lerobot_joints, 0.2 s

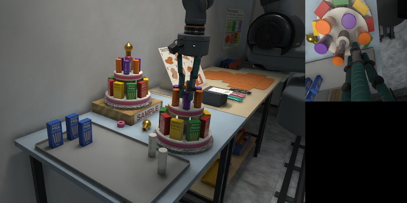R joints -21 31 13 139 -7 31 43, 443 17 195, 1 0 -100, -88 -48 -1, 25. Torso joints 792. Base. Camera 113 723 447, 52 -78 -34, -82 -57 4
{"j1.pos": -21.3, "j2.pos": 31.4, "j3.pos": 13.0, "j4.pos": 139.5, "j5.pos": -7.2, "j6.pos": 31.3, "j7.pos": 42.7, "grip.pos": 19, "t1.pos": 791.9, "forward.pos": 0.0, "left.pos": 0.0, "turn_left.pos": 0.0}

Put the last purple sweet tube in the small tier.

{"j1.pos": -21.3, "j2.pos": 31.4, "j3.pos": 13.1, "j4.pos": 139.6, "j5.pos": -7.1, "j6.pos": 31.0, "j7.pos": 42.8, "grip.pos": 31, "t1.pos": 791.9, "forward.pos": 0.0, "left.pos": -0.1, "turn_left.pos": 0.0}
